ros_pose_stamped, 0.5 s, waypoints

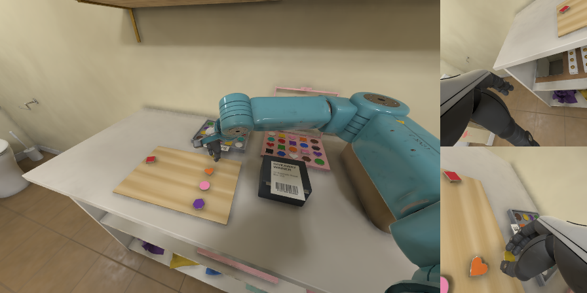R 564 -171 51, 2 0 -100, 100 -8 2, 20, tips 16 30 124, 23 64 125, 6 67 125. L 418 363 83, 0 0 -100, -100 0 0, 96, tips 15 12 123, 21 -106 124, 4 -106 125. Base. Head -24 38. Camera 217 -35 380, 72 -32 -62, -41 -91 0
right_pose: {position: {x: 0.5639, y: -0.1706, z: 0.0514}, orientation: {x: 0.735, y: 0.678, z: 0.006, w: 0.007}}
right_gripper: {position: 0.0200}
right_thumb: {thumb_x: 0.0156, thumb_y: 0.0301, thumb_z: 0.1237}
right_index: {index_x: 0.0233, index_y: 0.0638, index_z: 0.1247}
right_middle: {middle_x: 0.0064, middle_y: 0.0666, middle_z: 0.1252}
left_pose: {position: {x: 0.4178, y: 0.3631, z: 0.0832}, orientation: {x: 0.707, y: -0.707, z: 0.001, w: 0.001}}
left_gripper: {position: 0.0960}
left_thumb: {thumb_x: 0.0151, thumb_y: 0.0119, thumb_z: 0.1231}
left_index: {index_x: 0.0212, index_y: -0.1056, index_z: 0.1243}
left_middle: {middle_x: 0.0041, middle_y: -0.1062, middle_z: 0.1253}
base: {forward: 0.0000, left: 0.0000, turn_left: 0.000}
head: {pan: -0.421, tilt: 0.665}

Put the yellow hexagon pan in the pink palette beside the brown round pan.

right_pose: {position: {x: 0.5555, y: -0.3728, z: 0.0520}, orientation: {x: 0.833, y: 0.553, z: 0.006, w: 0.007}}
right_gripper: {position: 0.0051}
right_thumb: {thumb_x: 0.0153, thumb_y: 0.0322, thumb_z: 0.1236}
right_index: {index_x: 0.0232, index_y: 0.0641, index_z: 0.1246}
right_middle: {middle_x: 0.0063, middle_y: 0.0636, middle_z: 0.1241}
left_pose: {position: {x: 0.4178, y: 0.3632, z: 0.0836}, orientation: {x: 0.707, y: -0.707, z: 0.001, w: 0.000}}
base: {forward: 0.0001, left: 0.0001, turn_left: 0.000}
head: {pan: -0.418, tilt: 0.663}
